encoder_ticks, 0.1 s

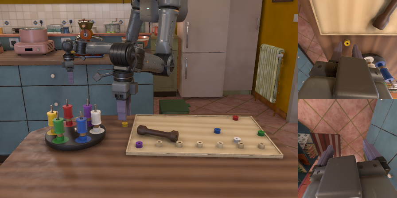R joints 11 0 2 89 0 -100 -2, 497 -261 838, 0 0 -100, 0 -100 0, 94. L joints 7 8 50 101 -1 -111 101, 326 581 904, 0 0 -100, 49 87 0, 35. Torso joints 498. Base. Camera 484 1438 1247, -26 -91 -31, -96 28 -1
2175,2052,2069,3059,2046,911,2028,94,2126,2134,2612,3193,2040,789,3198,35,498,0,0,2048

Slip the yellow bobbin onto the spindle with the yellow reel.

2175,2052,2069,3059,2046,911,2028,94,2125,2133,2613,3187,2042,794,3200,35,498,0,0,2048
